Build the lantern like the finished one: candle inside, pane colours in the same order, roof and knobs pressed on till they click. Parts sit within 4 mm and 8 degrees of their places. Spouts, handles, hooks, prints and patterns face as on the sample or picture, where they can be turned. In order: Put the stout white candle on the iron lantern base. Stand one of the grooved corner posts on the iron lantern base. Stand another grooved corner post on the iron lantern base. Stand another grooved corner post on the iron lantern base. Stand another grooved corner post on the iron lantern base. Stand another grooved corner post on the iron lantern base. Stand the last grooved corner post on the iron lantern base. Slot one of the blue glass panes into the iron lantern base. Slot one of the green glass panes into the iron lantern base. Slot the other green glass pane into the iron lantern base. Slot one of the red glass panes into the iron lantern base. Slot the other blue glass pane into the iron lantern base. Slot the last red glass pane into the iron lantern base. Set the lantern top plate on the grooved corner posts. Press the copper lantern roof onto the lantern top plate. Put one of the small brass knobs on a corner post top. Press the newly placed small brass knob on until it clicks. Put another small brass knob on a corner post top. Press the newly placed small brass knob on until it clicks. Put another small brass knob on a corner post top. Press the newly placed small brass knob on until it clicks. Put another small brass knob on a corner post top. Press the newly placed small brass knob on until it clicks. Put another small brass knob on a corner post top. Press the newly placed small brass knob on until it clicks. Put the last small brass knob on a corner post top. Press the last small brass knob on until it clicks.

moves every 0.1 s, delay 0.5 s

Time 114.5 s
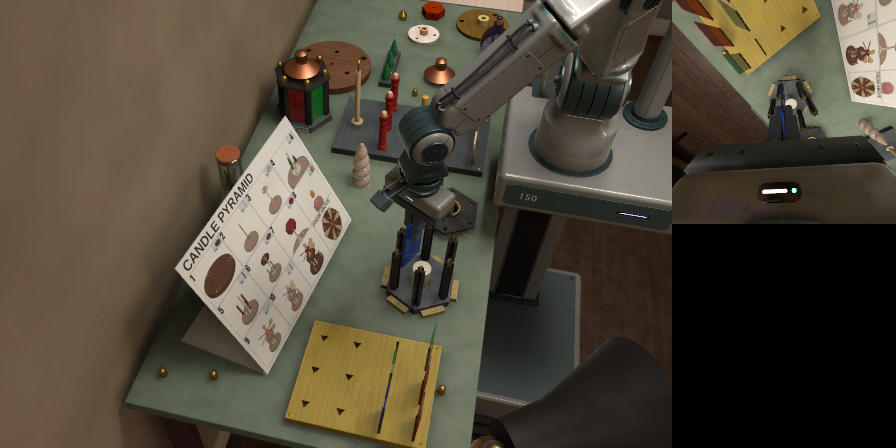C550 R535728437500600500428500570002e600614457

R507504531501518500500
R505507526501515500500
R504509517500510500500
R502509510500506500500
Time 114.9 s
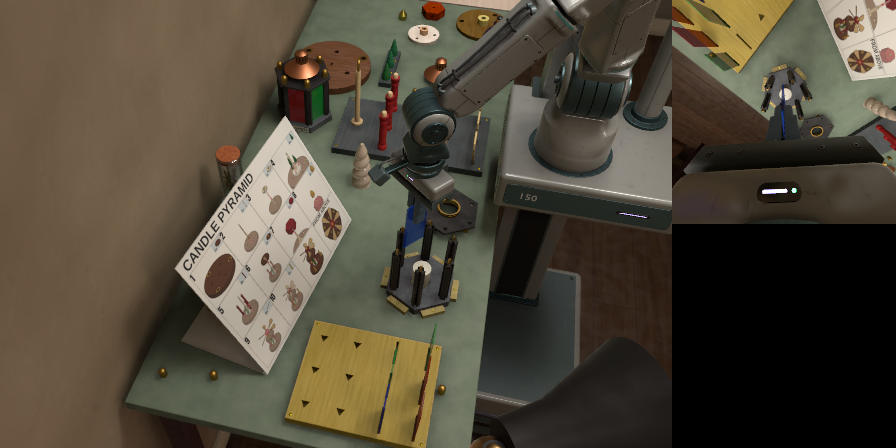C550 R537728448500600500445500583002e602611462

R501506505
hold
hold
hold
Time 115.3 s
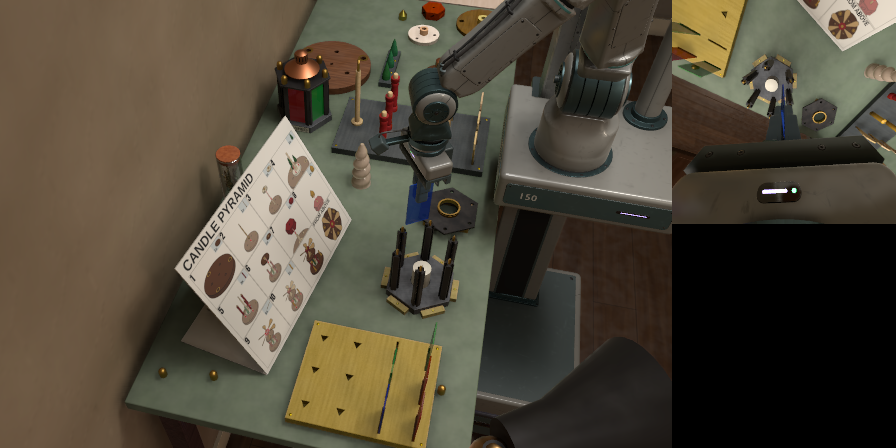C550 R540729461500600500467500594002e602609466

hold
hold
hold
R500505500
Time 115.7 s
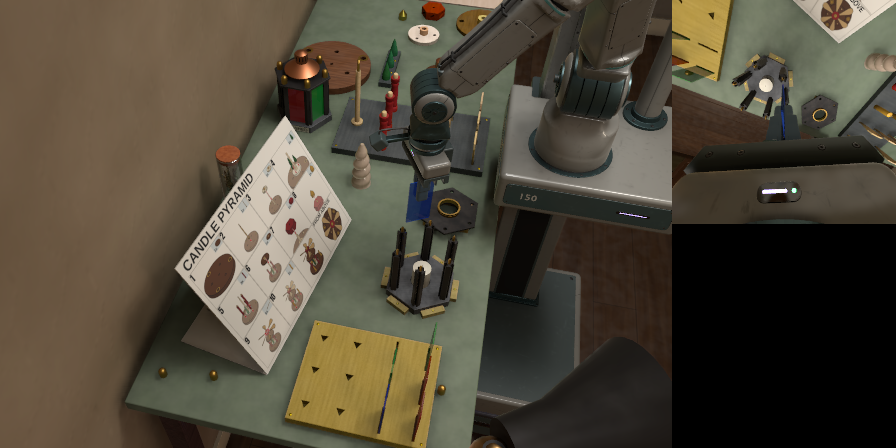C550 R540732464500600500472500596002e601610466

R500510501
R500513501
R500511500e493506490
R500510500
R500508500
R500507501
R500506500
